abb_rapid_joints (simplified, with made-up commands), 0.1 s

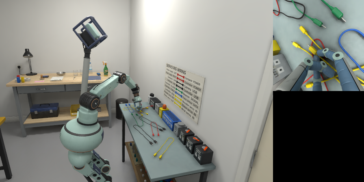R joints -44 59 62 -33 73 -48, 475 333 18, 12 -48 -87, -27 82 -50, 14, tips 0 28 102, 9 -1 143, -8 -2 142. Torso joints 266. Base. Camera 4 -1278 795, 24 92 -32, 97 -25 3
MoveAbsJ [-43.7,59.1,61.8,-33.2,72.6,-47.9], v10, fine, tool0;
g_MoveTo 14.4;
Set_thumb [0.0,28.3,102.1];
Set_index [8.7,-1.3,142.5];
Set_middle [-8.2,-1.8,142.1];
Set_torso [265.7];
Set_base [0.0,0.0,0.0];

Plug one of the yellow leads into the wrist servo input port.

g_MoveTo 25.4;
Set_thumb [0.0,28.3,100.1];
Set_index [17.0,3.9,141.6];
Set_middle [-17.0,3.4,141.7];
Set_base [0.2,0.0,0.0];
